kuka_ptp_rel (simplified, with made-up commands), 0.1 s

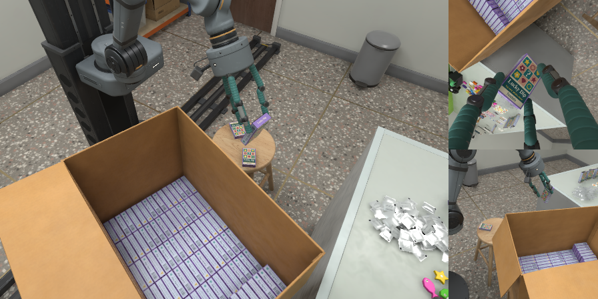R joints 24 -21 12 86 -24 59 -93, 684 -120 937, 52 -13 -85, -83 18 -53, 66. Torso joints 534. Base. Camera 880 -631 1469, -30 56 -77, 86 51 5

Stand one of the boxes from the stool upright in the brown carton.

PTP_REL {A1 1.63, A2 0.50, A3 -0.83, A4 1.17, A5 0.67, A6 -4.98, A7 1.09}
GRIP(64.0)
